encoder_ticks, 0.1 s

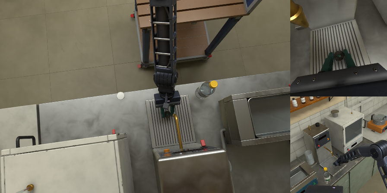R joints -73 39 12 102 16 0 -27, 243 777 60, -1 64 -77, 100 1 0, 33. Camera 366 848 1107, -3 -16 -99, -99 14 0
1219,2489,2181,3212,2231,2049,1739,33

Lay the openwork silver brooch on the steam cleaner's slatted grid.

1192,2513,2164,3192,2236,2040,1747,30
